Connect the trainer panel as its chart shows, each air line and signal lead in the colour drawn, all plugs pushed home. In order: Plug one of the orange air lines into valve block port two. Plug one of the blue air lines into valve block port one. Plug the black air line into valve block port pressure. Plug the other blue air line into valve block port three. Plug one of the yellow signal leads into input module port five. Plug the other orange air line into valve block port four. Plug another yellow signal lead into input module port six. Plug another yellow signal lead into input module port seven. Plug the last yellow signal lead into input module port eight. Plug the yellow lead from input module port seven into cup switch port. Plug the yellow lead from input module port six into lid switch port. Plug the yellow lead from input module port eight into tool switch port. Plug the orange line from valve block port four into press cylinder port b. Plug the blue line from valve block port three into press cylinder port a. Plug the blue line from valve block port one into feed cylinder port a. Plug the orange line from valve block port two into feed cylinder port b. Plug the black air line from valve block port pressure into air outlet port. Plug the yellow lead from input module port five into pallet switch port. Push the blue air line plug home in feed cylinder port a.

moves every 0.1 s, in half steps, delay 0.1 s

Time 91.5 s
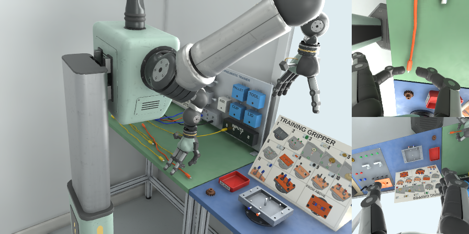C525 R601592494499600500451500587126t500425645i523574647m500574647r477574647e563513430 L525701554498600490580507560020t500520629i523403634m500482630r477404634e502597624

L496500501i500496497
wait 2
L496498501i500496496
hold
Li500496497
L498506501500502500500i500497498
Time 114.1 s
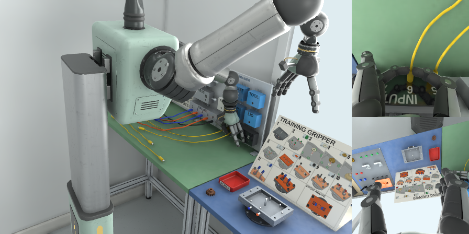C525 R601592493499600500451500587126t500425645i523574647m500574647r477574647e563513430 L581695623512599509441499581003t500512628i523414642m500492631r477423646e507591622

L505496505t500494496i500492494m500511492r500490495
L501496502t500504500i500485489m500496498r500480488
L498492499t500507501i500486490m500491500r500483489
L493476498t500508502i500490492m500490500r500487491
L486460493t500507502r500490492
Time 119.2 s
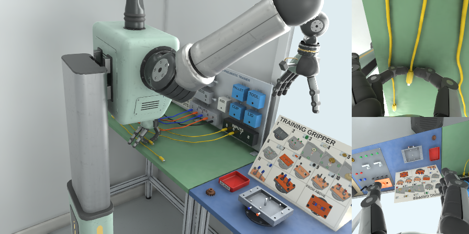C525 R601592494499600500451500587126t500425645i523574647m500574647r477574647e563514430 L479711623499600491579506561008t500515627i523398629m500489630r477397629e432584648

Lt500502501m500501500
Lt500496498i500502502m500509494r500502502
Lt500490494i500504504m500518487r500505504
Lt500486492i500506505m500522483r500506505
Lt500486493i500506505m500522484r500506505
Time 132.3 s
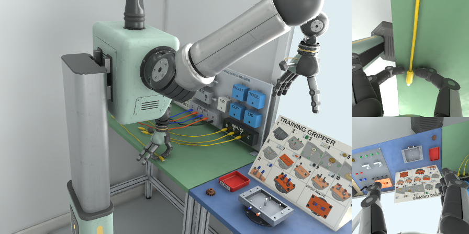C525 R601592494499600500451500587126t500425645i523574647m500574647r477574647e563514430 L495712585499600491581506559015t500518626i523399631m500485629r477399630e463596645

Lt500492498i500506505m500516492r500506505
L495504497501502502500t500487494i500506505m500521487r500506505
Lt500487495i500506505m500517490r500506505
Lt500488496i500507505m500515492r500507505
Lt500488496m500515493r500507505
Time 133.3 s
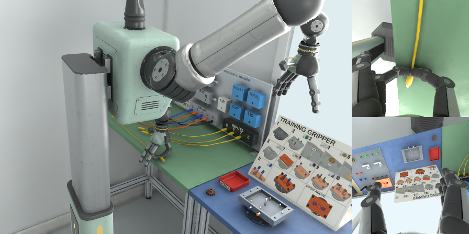C525 R601592494499600500451500587126t500425645i523574647m500574647r477574647e563514430 L494710585498600491581507558000t500509627i523414642m500496627r477413641e463596645

L500460500t500488493i500505502m500516490
L498462499t500491495i500506503m500512494r500502501
L498476499t500493496i500503502m500509495r500503501
Li500503501
Li500501500r500503501
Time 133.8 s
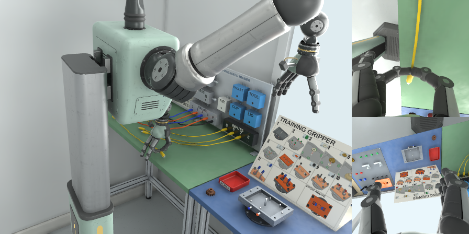C525 R601592494499600500451500587126t500425645i523574647m500574647r477574647e563513430 L494703585498600491581507558000t500509629i523421645m500496629r477418643e462592646

Li500500499r500503501
L500498500500498500500i500501500r500504502
L513488501499494498500i500502501
L532476502499488498500
L557464505499476498500
L581456508499466498500
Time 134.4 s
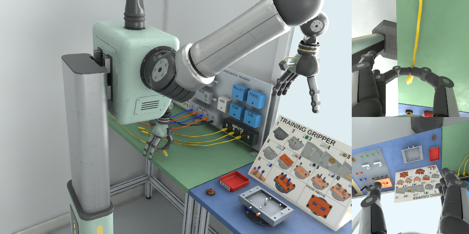C525 R601592494499600500451500587126t500425645i523574647m500574647r477574647e563513430 L499700585500600490577506564000t500509629i523422645m500496629r477422645e464590646

L593458508499458496500e544476494
L599464507500450494500t500491494m500512493
L603470506500446494500t500489493m500514491
L602474504500446494500t500488492m500517489
L603474506500444494500t500486490m500519486
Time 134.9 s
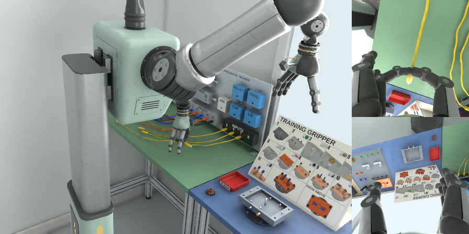C525 R601592494499600500451500587126t500425645i523574647m500574647r477574647e563513430 L527690588509599491541504591000t500509629i523423645m500496629r477422645e477586643

L600476504500446494500t500485489m500521484
L603484506502446493500t500484488m500522483e564498468
L601494506503446495500t500486490m500520485e568502461
L602498510505446495500t500485489m500521484e569508455
L603500512505446495500m500522483e569510449
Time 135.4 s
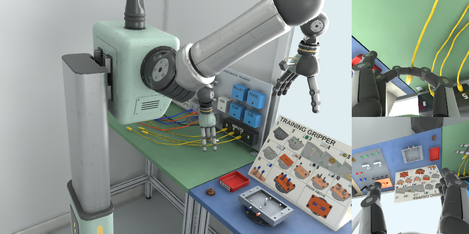C525 R601592494499600500451500587126t500425645i523574647m500574647r477574647e563513430 L559686590517599501485502599000t500508629i523423645m500496629r477422645e495587634

L603500514505446495500
L597502516505448495500
L585510515505456495500
L565522518505464495500t500484488
L545532521503472495500m500524481
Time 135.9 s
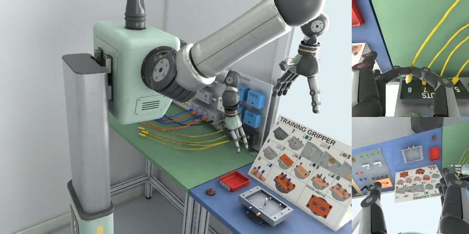C525 R601592494499600500451500587126t500425645i523574647m500574647r477574647e563513430 L582688594517598511446500584000t500509629i523423645m500495630r477422645e511591618

L528540519501482498500
L517534516501488498500
L509520510501494498500t500483487
L503508505t500484489m500522483
L499500502502500499500t500488492i500502501m500518488r500502501
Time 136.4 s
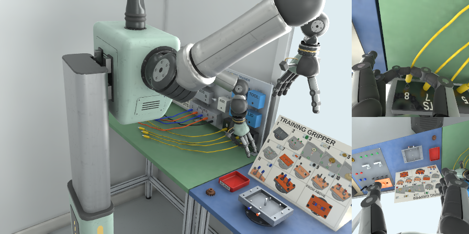C525 R601592494499600500451500587126t500425645i523574647m500574647r477574647e563513430 L589696598517598514434500576000t500509629i523423645m500495630r477422645e514595611

L496498501t500491494i500503501m500513492r500503501
Li500502500r500502500
Li500500499r500500499
Li500498499r500498499
hold
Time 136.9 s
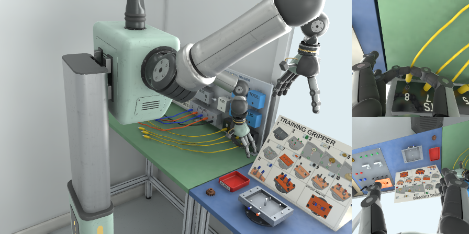C525 R601592494499600500451500587126t500425645i523574647m500574647r477574647e563513430 L589697598517597515434499576000t500509630i523425646m500494631r477425646e514595611

L497498503
Li500499500
L496498501
hold
hold
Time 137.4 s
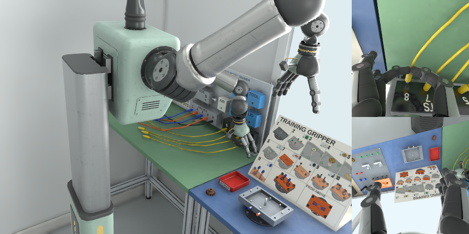C525 R601592494499600500451500587126t500425645i523574647m500574647r477574647e563513430 L589697598517597515434499576000t500509630i523422645m500494631r477423645e514595611

hold
L499494504
L505490509
L507490511
L507494511
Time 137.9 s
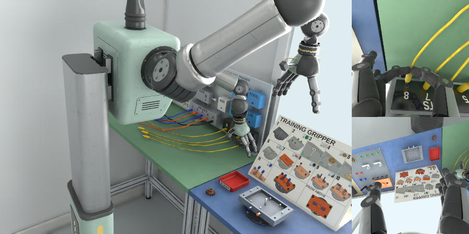C525 R601592494499600500451500587126t500425645i523574647m500574647r477574647e563513430 L590696599517597515435499576000t500509630i523422645m500494631r477423645e515595611

L505500511
L505502509
L506500507
L508494506t500490493m500515490
L510490506499502498500t500488492m500517488
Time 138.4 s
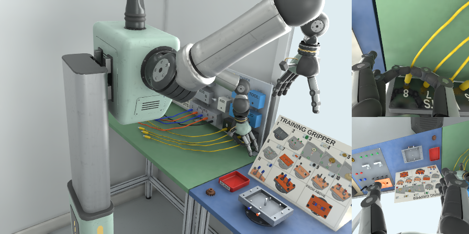C525 R601592493499600500451500587126t500425645i523574647m500574647r477574647e563513430 L592696601516598515435499576000t500509630i523422645m500494631r477423645e516595609

L512490507499506498500t500487491m500519486
Lt500485489m500522483
L510492508t500484488m500524481
Lt500483487m500525479
hold
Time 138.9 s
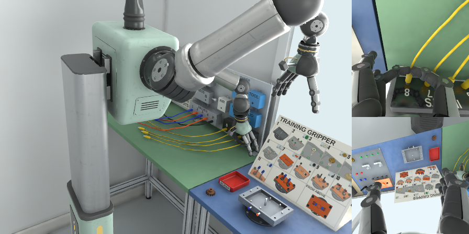C525 R601592493499600500451500587126t500425645i523574647m500574647r477574647e563513430 L592695601516598514437500577000t500509630i523422645m500494631r477423645e516594609

L510492508
L512490507501506498500
L514488507501510498500
L517488508499508498500m500524480
L520490511t500485489i500499499m500521483r500498499
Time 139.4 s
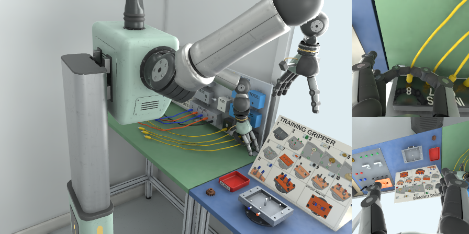C525 R601592493499600500451500587126t500425645i523574647m500574647r477574647e563513430 L593695601517598513441500581000t500509630i523422645m500494631r477423645e516594609

L518492512501500498500t500488491i500497499m500518487r500496499
Lt500489493i500495498m500515490r500494497
L511494510t500489492i500494497m500516488r500494497
L511496510t500488492m500517488
Li500497498m500518487
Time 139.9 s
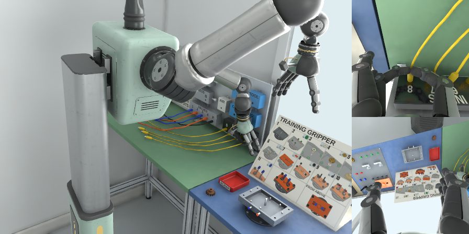C525 R601592493499600500451500587126t500425645i523574647m500574647r477574647e563513430 L594695601517598513441499581000t500509630i523417642m500494631r477416642e517594608

Lt500487491
Lm500519486
Lt500486490m500520485
Li500501500
L508496508t500492493i500496498m500513490r500496497
L506496507t500502497i500488492m500499496r500488492
L501494504t500510500i500486491m500489499r500484489
L496490501t500511501i500488492m500487500r500486490
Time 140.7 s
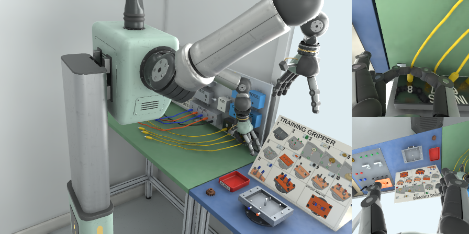C525 R601592493499600500451500587126t500425645i523574647m500574647r477574647e563513430 L594695601517598513441500581000t500510629i523408637m500493630r477408637e516594609

L489474497t500511501i500492494
L480460495t500508500i500496496m500495500e494474522
L463454493500498500500t500502500m500499500
L447458495498494501500i500498498
L423470500498488501500i500498498
